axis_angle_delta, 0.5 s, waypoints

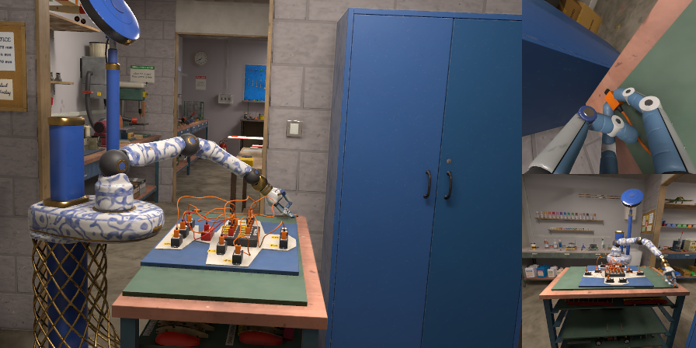R 592 581 33, 69 32 -65, -59 -27 -76, 23, tips 0 28 102, 17 7 148, -12 6 149. Base. Camera 1230 -1572 555, -34 93 -15, 93 35 4

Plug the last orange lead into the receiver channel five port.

position: 0.1 0.0 -0.1; rotation: -0.90 0.36 -0.26 0.1; gripper: 0.8; thumb: 0.0 0.0 0.0; index: -1.2 -0.2 -0.3; middle: 0.9 -0.3 -0.5
base: 0.0 0.0 0.0
